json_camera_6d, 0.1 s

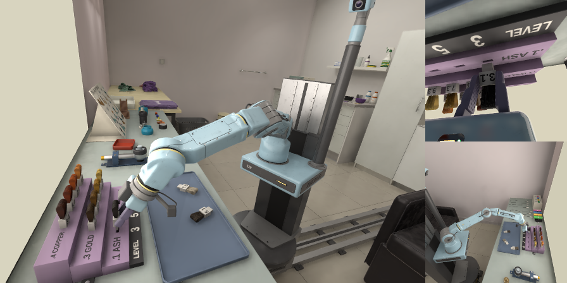R -225 192 498, -61 79 8, 36 37 -86, 28. Base. Camera 1215, 9 -93 -35
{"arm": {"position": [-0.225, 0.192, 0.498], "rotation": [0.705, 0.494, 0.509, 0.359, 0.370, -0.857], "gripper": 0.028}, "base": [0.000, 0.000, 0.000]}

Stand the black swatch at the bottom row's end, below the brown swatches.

{"arm": {"position": [-0.224, 0.196, 0.500], "rotation": [0.704, 0.494, 0.510, 0.359, 0.372, -0.856], "gripper": 0.020}, "base": [0.000, 0.000, 0.000]}
